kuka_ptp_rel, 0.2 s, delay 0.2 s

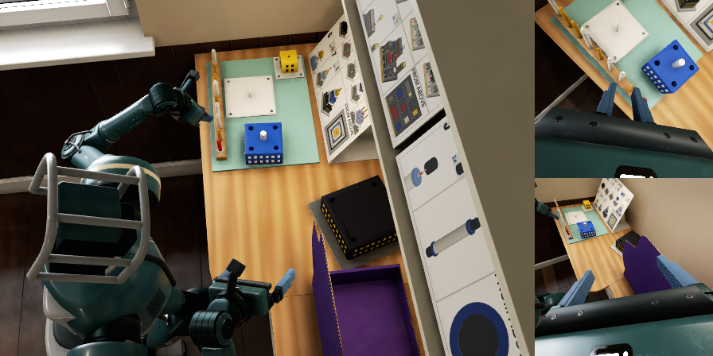R joints 84 37 -31 128 -90 89 9, 364 -61 426, 46 69 -56, 89 -32 33, 110. L joints -43 37 72 136 -124 95 25, 233 546 146, 43 33 -84, 60 -80 0, 28. Torso joints 319. Base. Camera 357 -547 1623, 2 51 -86, 100 -7 -1

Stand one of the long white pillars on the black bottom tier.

L: PTP_REL {A1 1.03, A2 0.24, A3 -5.53, A4 -4.20, A5 -3.66, A6 -4.88, A7 -0.67}
